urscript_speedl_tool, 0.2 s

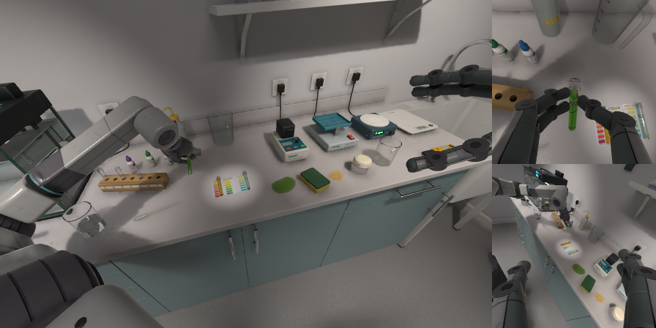R 244 146 250, -72 45 53, 40 -36 84, 126, tips 0 -75 146, 12 74 147, -12 74 147. L -231 419 540, -3 83 56, 99 -4 11, 8, tips 0 13 144, 12 -13 145, -12 -13 145. Camera 1443, -4 65 76, 100 6 0

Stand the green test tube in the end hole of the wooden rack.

speedl(in_tool([0.000, 0.000, 0.001, 0.00, 0.00, 0.00]), a=5) # right
rq_move(0) # right
set_thumb([0.000, 0.000, 0.000]) # right
set_index([0.000, 0.000, 0.000]) # right
set_middle([0.000, 0.000, 0.000]) # right
speedl(in_tool([0.049, -0.158, -0.020, -0.09, 0.66, 0.13]), a=5) # left
rq_move(255) # left
set_thumb([0.000, 0.000, 0.000]) # left
set_index([0.000, 0.000, 0.000]) # left
set_middle([0.000, 0.000, 0.000]) # left
